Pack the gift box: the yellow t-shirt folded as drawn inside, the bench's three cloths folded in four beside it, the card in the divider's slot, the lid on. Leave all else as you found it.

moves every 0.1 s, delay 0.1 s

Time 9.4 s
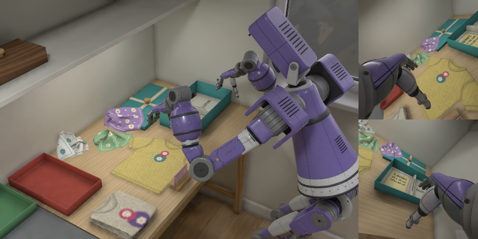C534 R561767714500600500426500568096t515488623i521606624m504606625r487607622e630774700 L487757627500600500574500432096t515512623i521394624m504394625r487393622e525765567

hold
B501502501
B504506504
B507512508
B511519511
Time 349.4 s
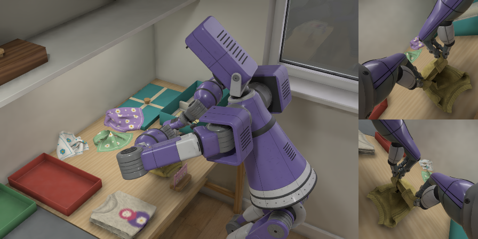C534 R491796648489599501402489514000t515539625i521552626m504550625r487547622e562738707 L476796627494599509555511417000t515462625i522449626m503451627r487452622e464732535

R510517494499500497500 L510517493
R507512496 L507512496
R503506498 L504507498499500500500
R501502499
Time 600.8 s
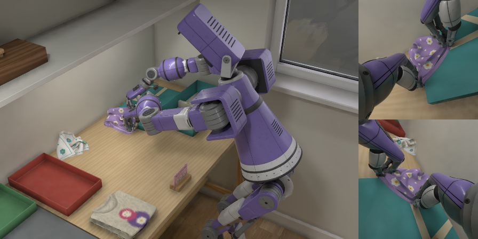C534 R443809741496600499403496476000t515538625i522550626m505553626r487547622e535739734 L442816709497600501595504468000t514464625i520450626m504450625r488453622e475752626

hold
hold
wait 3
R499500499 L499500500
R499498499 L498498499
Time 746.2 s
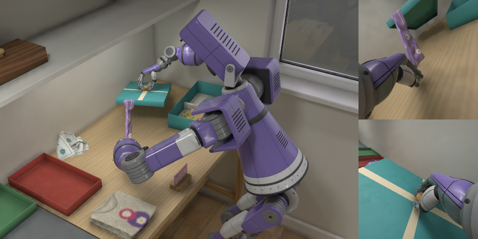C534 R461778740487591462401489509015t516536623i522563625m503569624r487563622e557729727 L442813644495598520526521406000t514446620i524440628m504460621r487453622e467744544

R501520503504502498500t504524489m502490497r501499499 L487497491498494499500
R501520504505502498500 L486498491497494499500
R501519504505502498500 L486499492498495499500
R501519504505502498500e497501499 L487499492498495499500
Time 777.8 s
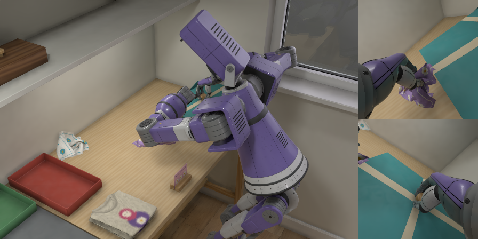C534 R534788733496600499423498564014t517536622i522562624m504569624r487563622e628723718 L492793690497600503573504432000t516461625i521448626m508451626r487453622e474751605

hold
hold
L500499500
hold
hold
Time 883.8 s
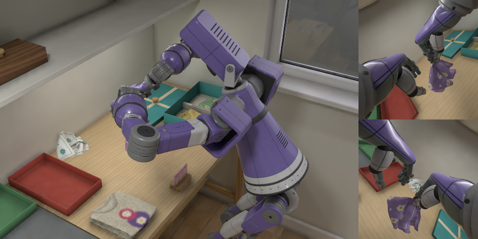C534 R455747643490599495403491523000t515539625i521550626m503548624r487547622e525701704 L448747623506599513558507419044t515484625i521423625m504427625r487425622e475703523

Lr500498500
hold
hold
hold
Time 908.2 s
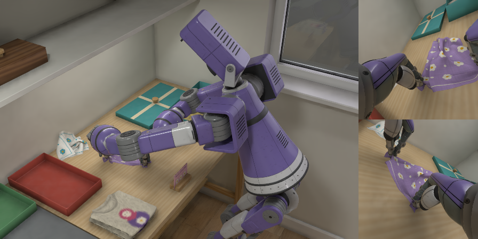C534 R461816639498600503456497590000t515536625i522550625m504549626r488547622e518757675 L420808642500600505511505401000t514460625i522451625m509449627r487453621e460734561

Rt504534484i497481491
hold
R500504501
R500504501
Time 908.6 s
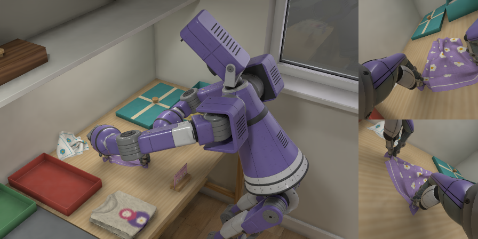C534 R461816639498600503456496590000t517539625i522551626m509550627r488547622e518756675 L420808642500600505511505401000t514460625i522451625m509449627r487453621e460734561

hold
R500504501
R500504502
hold
hold
R500504502
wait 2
R500504502
hold
R499504503
hold
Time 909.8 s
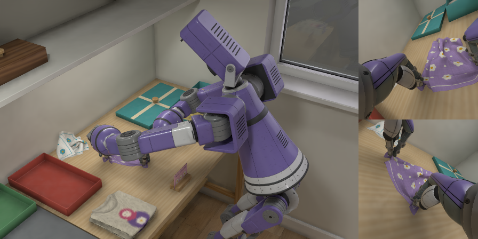C534 R461816640498600503456496590000t517539625i522551626m508550627r488547622e518756675 L420808642500600505511505401000t514460625i522451625m509449627r487453621e460734561

hold
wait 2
R500498502 L500497500
R500491502 L501494500
R500482501 L502489499
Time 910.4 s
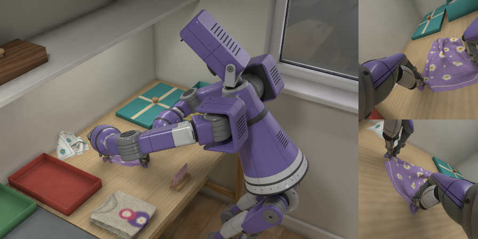C534 R461816640498600503456497590000t517539625i522551626m508550627r488547622e518756675 L420808642500600505511505401000t514460625i522451625m509449627r487453621e460733561

R501475500 L504485497
R502472500501497500500 L504482495501500500500e499486490
R504471501501494499500 L504481494
R506470502501493499500e495480514 L504480492
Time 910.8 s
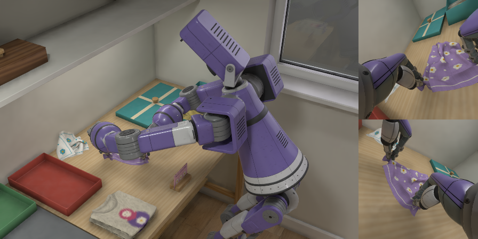C534 R461808640498600503456496590000t517539625i522551626m508550627r488547622e517753677 L421803642500600505511505401000t514460625i522451625m509449627r487453621e459729557

R509471503502493499500e494472516 L504479489500499500500
R511472503502492499500e493465516 L504477487
R511473503502493499500e494463515 L504477487501499500500
R511474501502493499500e495465511 L506478487501499500500
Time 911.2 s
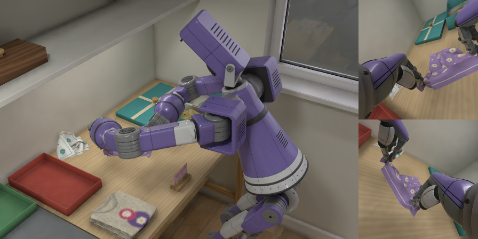C534 R465794642498600506445494583000t517539625i522551626m508550627r488547622e515742684 L422793637499600506512506401000t514460625i522451625m509449627r487453621e460723551

R511474499502494499500e496468507 L507478488501499500500
R512474497501495500500e497468505 L509477488502499501500
R513476496502495500500e497469503 L511477487502498501500
R513477495502495500500e497469499 L512476487502498500500
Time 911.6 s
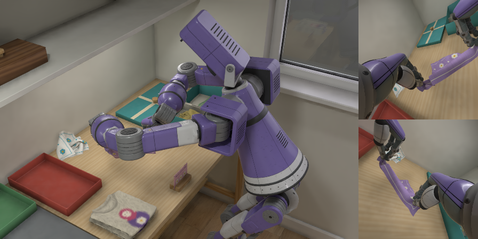C534 R470783641498600508438492578000t517539625i522551626m508550627r488547622e513728688 L425784632498600508513508401000t514460625i522451625m509449627r487453621e463718542

R515477494502495500500e498469498 L514477486502498500500
R515476494502495500500e499468497 L514477486502498500500
R515478493502496500500e500468497 L515478486501498500500
R514477492502496500500e500468493 L515476485502498500500
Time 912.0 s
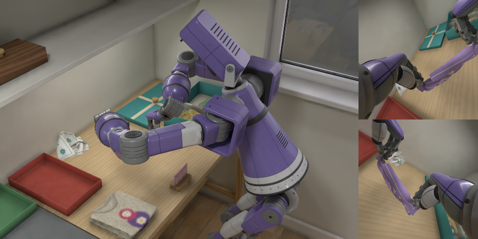C534 R476774639496599511433490573000t517539625i522551626m508550627r488547622e512715687 L431774626497599511516511402000t514460625i522451625m509449627r487453621e467714533

R513477492502496500500e502466494 L514476485502498501500
R512477492502495500500e503466493 L513477485502497501500
R511477493502495500500e505466491 L512477486502496501500e508496489
R510480493502496500500e506467491 L512481486502496500500e513501482
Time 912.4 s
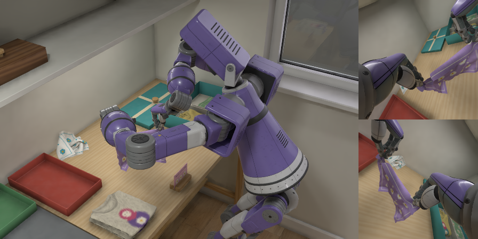C534 R481764636495599513428487568000t517539625i522551626m508550627r488547622e513701684 L437763620495599514519514403000t513460625i522451625m509449627r487453621e473712523

R509481494502496500500e507470491 L510481487502497500500e513503484
R506484495e506478494 L508484490501497500500
R504490497501498500500e503490497 L505490493501498500500
R502495498 L502495497
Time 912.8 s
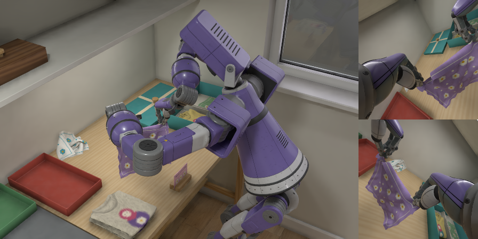C534 R485756634494599516425485564000t517539625i522551626m508550627r488547622e515689681 L441756615494599515524517404000t513460625i522451625m509449627r487453621e479712517

hold
hold
L500500500
hold
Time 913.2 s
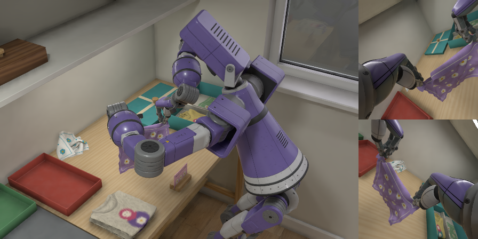C534 R485755633493598516424485563000t517539625i522551626m508550627r488547622e516688681 L442755614494598516525517405000t513460625i522451625m509449627r487453621e480712516

hold
hold
hold
hold
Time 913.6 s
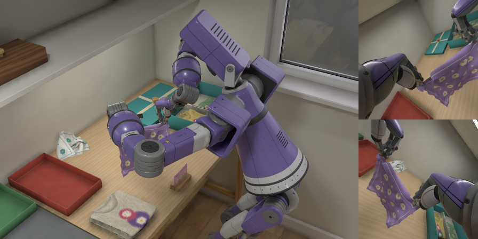C534 R485755633493598516424485563000t517539625i522551626m508550627r488547622e516688681 L442755614494598516525517405000t513460625i522451625m509449627r487453621e480712516

hold
hold
hold
hold
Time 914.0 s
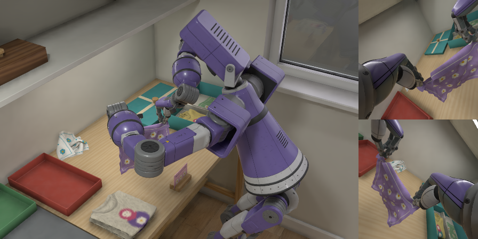C534 R485755633493598516424485563000t517539625i522551626m508550627r488547622e516688681 L442755614494598516525517405000t513460625i522451625m509449627r487453621e480712516

hold
hold
hold
hold
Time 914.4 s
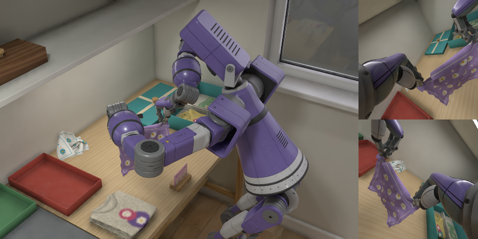C534 R485755633493598516424485563000t517539625i522551626m508550627r488547622e516688681 L442755614494598516525517405000t513460625i522451625m509449627r487453621e480712516

hold
hold
hold
hold
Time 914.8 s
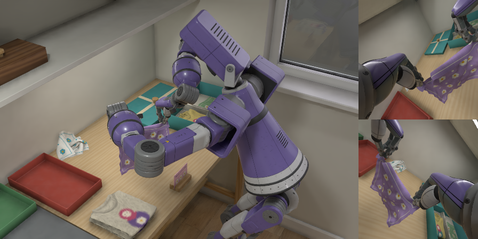C534 R485755633493598516424485563000t517539625i522551626m508550627r488547622e516688681 L442755614494598516525517405000t513460625i522451625m509449627r487453621e480712516

hold
hold
hold
hold
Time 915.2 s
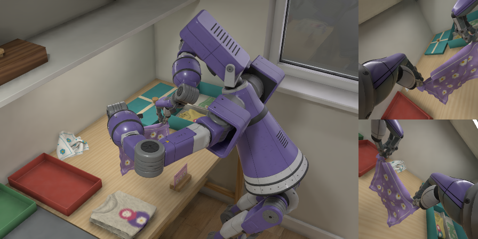C534 R485755633493598516424485563000t517539625i522551626m508550627r488547622e516688681 L442755614494598516525517405000t513460625i522451625m509449627r487453621e480712516

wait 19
R500508502 L499508501499500500500
R500516504499500500500 L498516502
R500525506 L495525505499500499500
R499529509498500499500 L493529508
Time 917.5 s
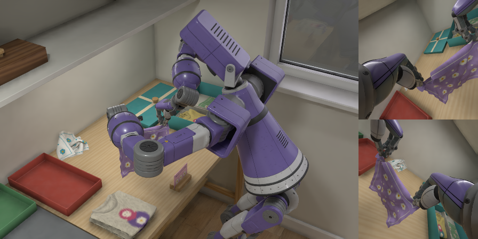C534 R485759634493599515424485563000t517539625i522551626m508550627r488547622e515690681 L441759615494599515525516405000t513460625i522451625m509449627r487453621e479713516

R496532515 L492533513498500500500
R492531521 L492532519
R490530524499500500500e504513518 L491530524499500500500
R490528525e505511517 L490527525
